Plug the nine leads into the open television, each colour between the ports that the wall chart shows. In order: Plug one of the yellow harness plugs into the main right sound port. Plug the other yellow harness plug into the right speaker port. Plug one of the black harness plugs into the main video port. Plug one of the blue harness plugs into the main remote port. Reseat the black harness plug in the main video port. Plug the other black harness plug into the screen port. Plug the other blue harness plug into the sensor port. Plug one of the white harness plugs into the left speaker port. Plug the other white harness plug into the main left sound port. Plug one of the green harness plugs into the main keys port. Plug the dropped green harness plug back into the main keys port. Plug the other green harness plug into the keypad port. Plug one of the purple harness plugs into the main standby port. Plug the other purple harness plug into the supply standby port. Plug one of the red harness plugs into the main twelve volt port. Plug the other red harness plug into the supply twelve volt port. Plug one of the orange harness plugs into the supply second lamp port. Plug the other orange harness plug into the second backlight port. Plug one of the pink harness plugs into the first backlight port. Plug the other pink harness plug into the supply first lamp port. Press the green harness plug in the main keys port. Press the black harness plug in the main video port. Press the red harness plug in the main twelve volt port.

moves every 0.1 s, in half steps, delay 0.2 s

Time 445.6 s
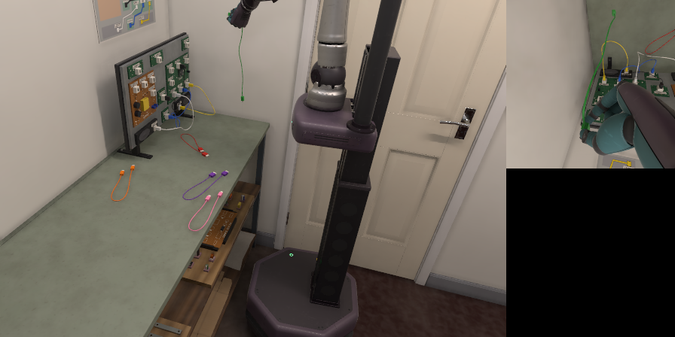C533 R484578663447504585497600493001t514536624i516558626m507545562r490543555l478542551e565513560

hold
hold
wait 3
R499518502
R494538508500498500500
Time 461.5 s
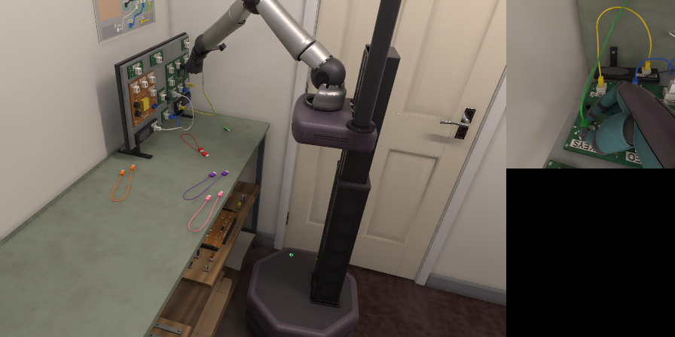C533 R437636684451508587506600494000t516538624i516559626m507545562r490543555l478542550e508550590

R495498497500500500500t501497500i501504500
Rt501496500i501505500
Rt499490500i500508499m500499505r500498504l501498504
R501498496i499506499m500499506r500499504
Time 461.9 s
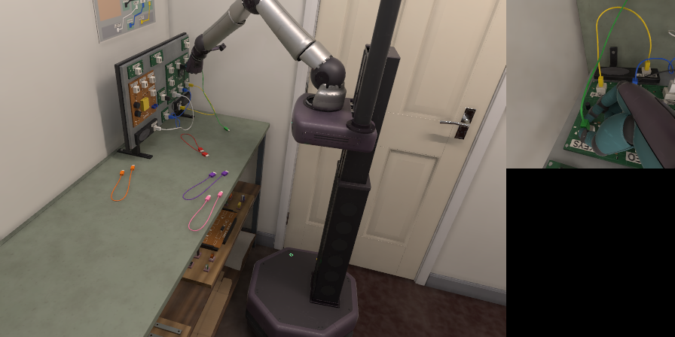C533 R436636684451508587507600494004t517534624i516563626m507545562r490543555l478542550e508551591

R503496491t499494500i499502499m500500506r500498507l501498508
R509496483t499499500m499500506r500499504l500499507
R519496467m499500506r500500502l500499506
R531494451m500500502r500500502l500500506
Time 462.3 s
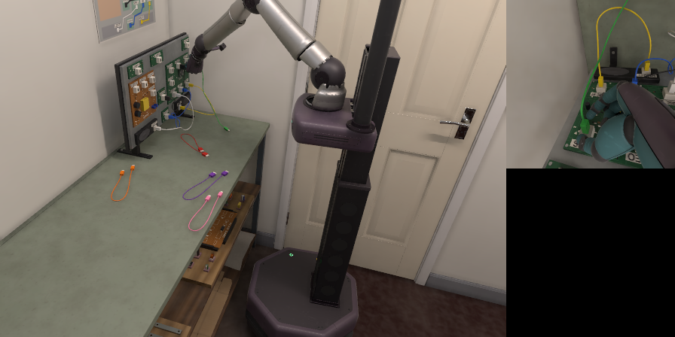C533 R437636683451508587507600494014t516526624i516567625m507544569r490541562l479539557e508550590

R542494439i499499500m500500502r500500502l500501505
R544492439m500500502r500499503
R535494456m500500502r500500502l500500499
Rl500500496
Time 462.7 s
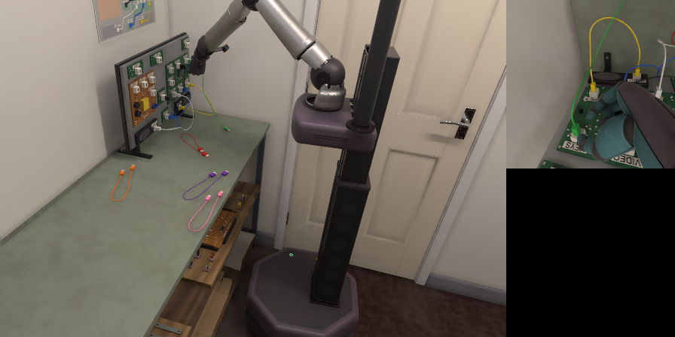C533 R442635675451508587507600494013t516527624i515567625m506543573r490540565l479539564e506545579

R510498493r500500501l501499497
Rl500500498
hold
Rl500500499
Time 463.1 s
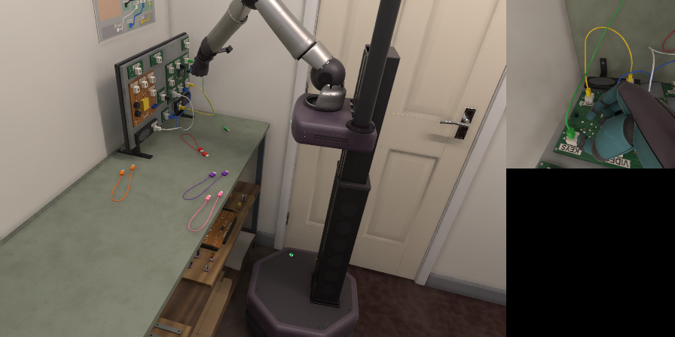C533 R444635672451508587507600494013t515527624i515567625m507544574r490540566l479539560e506544575

R513498494502498499500t499497500i500502500
R531496485503496497500
R551480476506488492500i500502500
R567452472508476485500t500499500
R576432475512468478500
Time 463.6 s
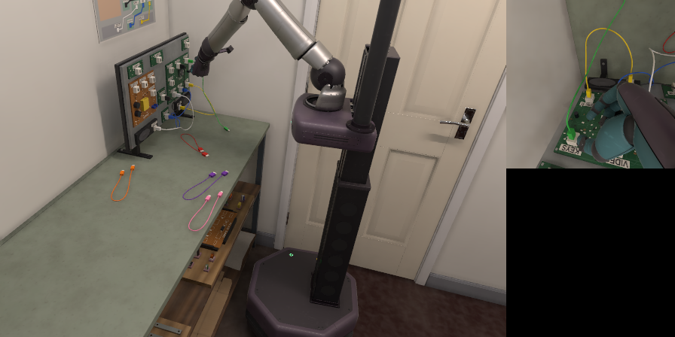C533 R447635671450508586508600495016t515525624i515568625m507544574r490540566l479539560e505544570

R579424478513464473500
R575428480515462473500
R570434483512462471500e608422520
R562440486513462473500e601434518
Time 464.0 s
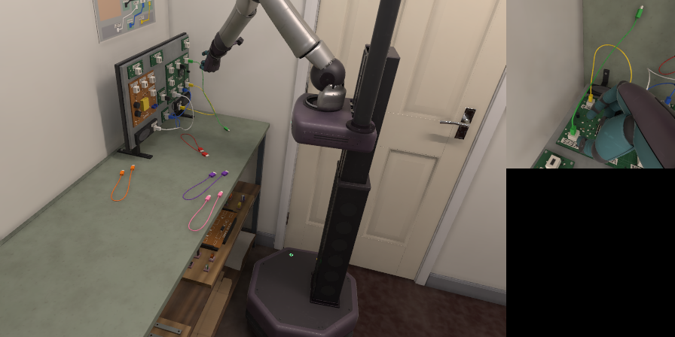C533 R457624666437510577520598504017t515524624i515569625m507544574r490540566l479539560e514533564

R555446490512464476500e581448505
R549454490512466478500e551468483
R547462488510466476500e536478475
R545466489509464474500
